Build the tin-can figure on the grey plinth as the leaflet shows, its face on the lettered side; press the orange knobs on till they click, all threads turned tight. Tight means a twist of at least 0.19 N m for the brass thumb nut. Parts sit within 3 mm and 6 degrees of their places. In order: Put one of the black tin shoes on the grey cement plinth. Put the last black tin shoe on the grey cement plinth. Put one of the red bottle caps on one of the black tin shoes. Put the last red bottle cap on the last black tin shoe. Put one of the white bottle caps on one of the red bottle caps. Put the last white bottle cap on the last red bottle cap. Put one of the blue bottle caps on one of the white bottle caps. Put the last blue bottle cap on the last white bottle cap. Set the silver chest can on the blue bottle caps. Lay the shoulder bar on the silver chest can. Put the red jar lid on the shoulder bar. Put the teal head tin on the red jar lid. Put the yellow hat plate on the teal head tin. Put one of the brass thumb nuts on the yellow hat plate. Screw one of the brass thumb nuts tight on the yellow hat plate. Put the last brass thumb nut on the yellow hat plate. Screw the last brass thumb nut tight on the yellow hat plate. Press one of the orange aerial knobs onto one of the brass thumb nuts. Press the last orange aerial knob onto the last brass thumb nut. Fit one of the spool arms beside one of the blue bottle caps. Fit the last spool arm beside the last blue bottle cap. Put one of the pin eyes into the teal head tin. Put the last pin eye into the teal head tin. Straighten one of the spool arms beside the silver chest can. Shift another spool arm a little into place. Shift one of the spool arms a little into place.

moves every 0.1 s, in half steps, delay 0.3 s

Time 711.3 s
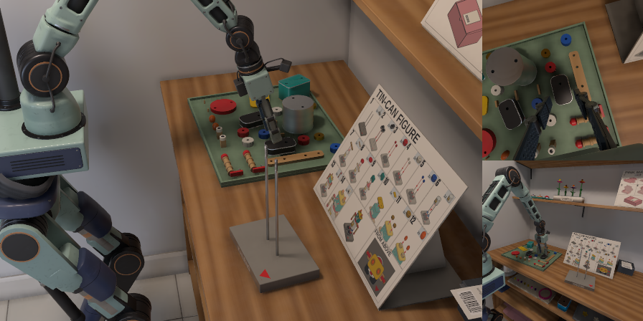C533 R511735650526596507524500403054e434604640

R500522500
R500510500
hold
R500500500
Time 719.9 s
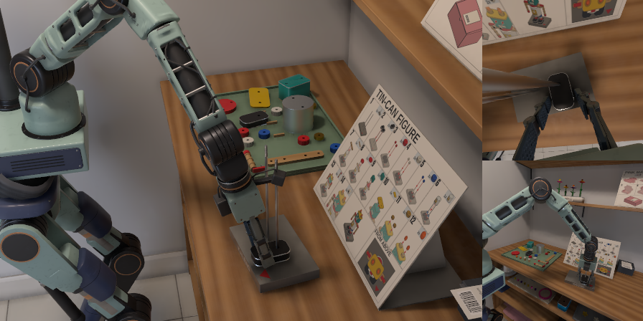C533 R501740538524597508531500405058e440618585

R495482498
R490464498500500500503
R483444511500502500500
R476438528500506500506
R470442556500510500500
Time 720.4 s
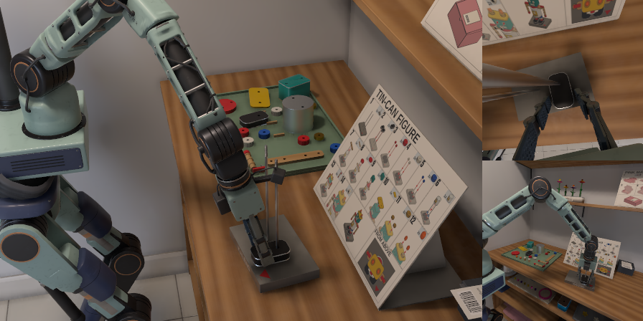C533 R500738538524597508531500405058e440617585

R468456579502516499504
R473468597501524497500
R479478600501528497505
R485486602501530497500
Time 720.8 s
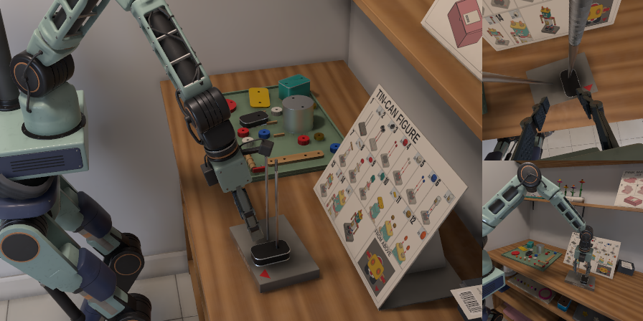C533 R495726547526596506526500403068e432607593

R487490603503532496505
R493492605503530496500
R495496606501530497504
R499498604501532497500
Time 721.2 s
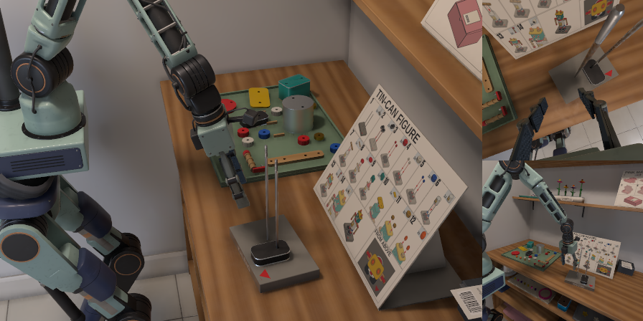C533 R491721569530596501504499400076e422596608

R501500607500532496505
R503502604500530496500
R505504603501530497504
R507506602499532498500e494504572
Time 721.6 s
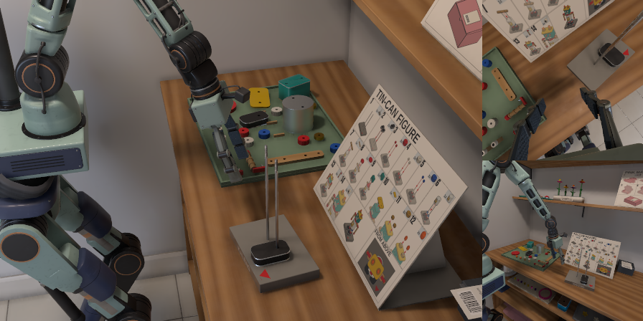C533 R490721592532594494480500402085e414591621

R510506607498532496500e493510575
R511508609497532495500e494518590
R510510607500532496500e494528602
R511512606500532496500e492538607
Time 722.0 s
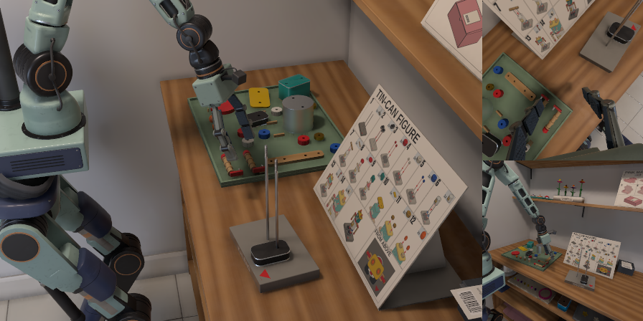C533 R491722614532594486458500409092e411591636

R513512605498532496500e489546607
R512514604496532497500e490552599
R513518605498532496500e490558595
R511520602498532496500e493564587
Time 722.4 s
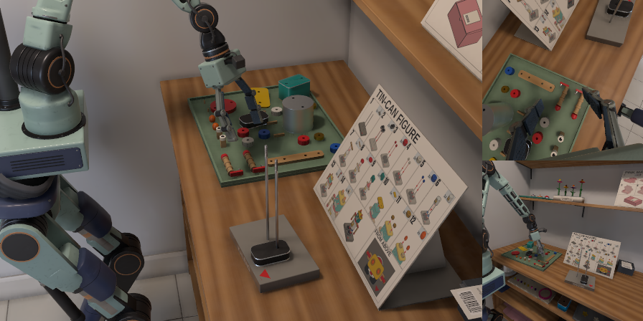C533 R493724637530593477438501422092e410597658

R512522604498532496500
R511524605496528497500
R509526601497524499500
R508528595499518498500
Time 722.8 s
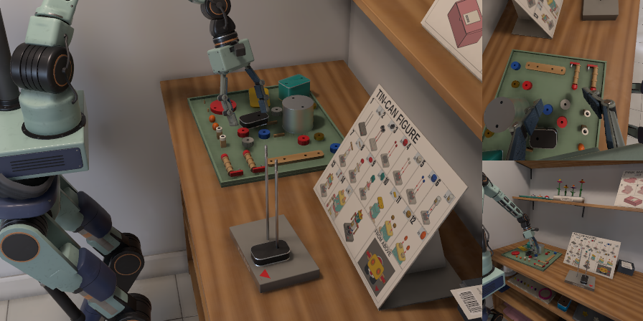C533 R496727660525591468420501440092e408610679

R507528584499512498500
R502524566
R501516542502502499500
R499508521
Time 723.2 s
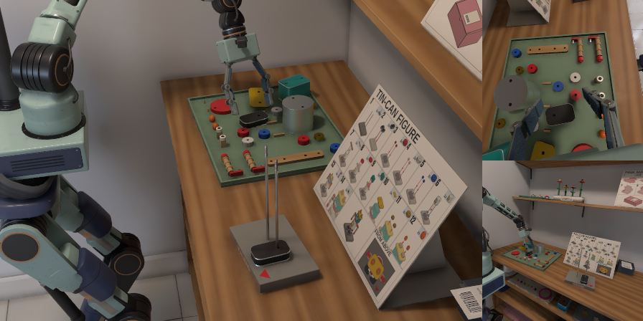C533 R498733681520590462411500454092e409625692

hold
R501500502
hold
hold
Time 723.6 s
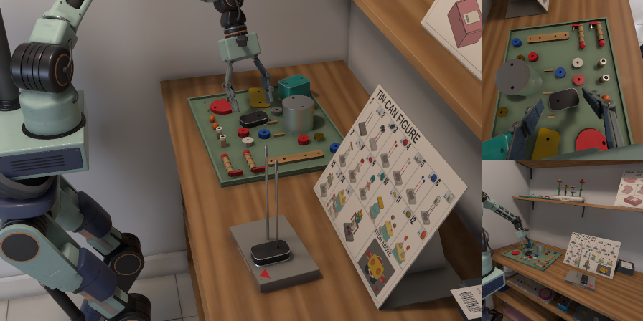C533 R498736689520590461410501456092e410632696

R500510500
R500522500
R503534501
R503536501
R501532502500498500500
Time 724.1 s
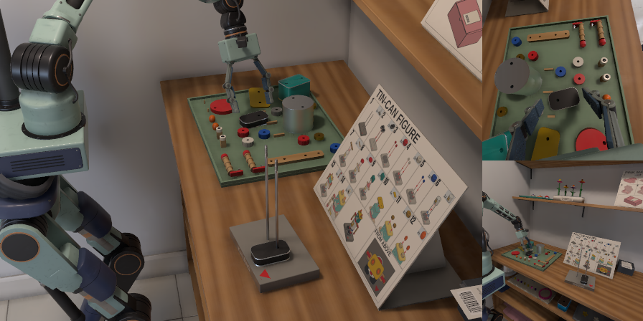C533 R498737689520590462410501455092e410632696

R500520500
R500510500
hold
hold
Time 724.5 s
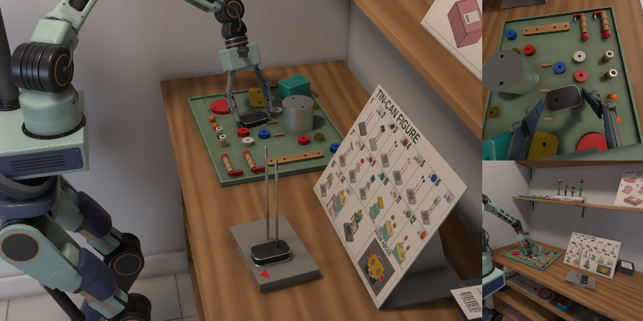C533 R499744689520590462411501455092e411636698

R500498500500500500460
R500500500500500500460
R500500500500500500460
R500500500500500500460
R500500500500500500490
